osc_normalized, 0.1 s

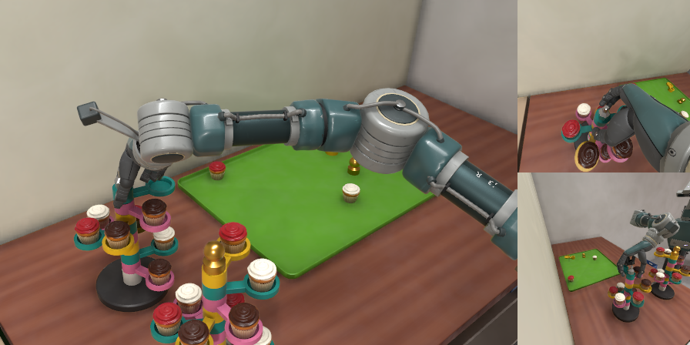R 755 -44 221, 34 20 -92, 54 -84 1, 46, tips 15 17 124, 24 77 125, 7 78 125, -10 42 60, -22 40 54. Base. Camera 182 508 778, 41 -72 -56, -85 -52 4

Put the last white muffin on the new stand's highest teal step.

[-0.012, -0.016, 0.034, 0.000, 0.000, 0.000, 0.01, 0.000, 0.000, 0.000, 0.000, 0.000, 0.000, 0.000, 0.000, 0.000, 0.000, -0.001, 0.008, 0.000, 0.000, 0.000, 0.000, 0.000, 0.000]
